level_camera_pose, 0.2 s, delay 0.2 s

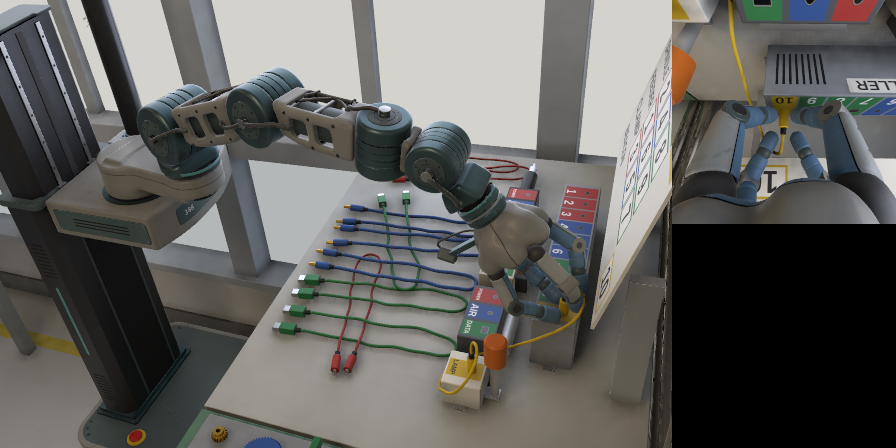R 228 659 685, 59 77 -25, 77 -45 46, 32, tips 0 -25 158, 24 0 157, 0 25 157, -24 0 157. Base. Camera 1634, -7 59 81, 99 12 0
R557665421559577475577455546032t500500500i500500500m500500500r500500500 B500500500

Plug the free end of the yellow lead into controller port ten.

R553658423559577475577455546032i501500500r494500501
